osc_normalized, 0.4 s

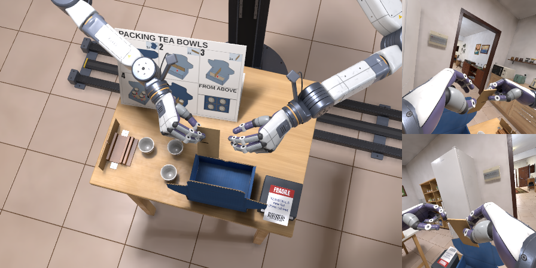R 617 -90 360, 30 83 -48, 90 -9 42, 0, tips 15 40 124, 23 54 125, 7 52 126, -10 43 56, -22 42 51. L 619 6 381, 9 -89 -45, -90 12 -42, 21, tips 15 -29 124, 24 -65 125, 6 -65 125, -10 -40 66, -21 -39 60. Base. Camera 1000 18 1478, -32 -9 -94, -12 99 -5

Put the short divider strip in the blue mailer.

[0.000, 0.000, 0.000, 0.000, 0.000, 0.000, 0.99, 0.000, 0.000, 0.000, 0.000, 0.000, 0.000, 0.000, 0.000, 0.000, 0.000, 0.000, 0.000, 0.000, 0.000, 0.000, 0.019, -0.309, -0.149, 0.031, 0.166, 0.095, 0.56, 0.000, 0.000, 0.000, 0.000, 0.000, 0.000, 0.000, 0.000, 0.000, 0.000, 0.000, 0.000, 0.000, 0.000, 0.000, 0.000, 0.000, 0.000]
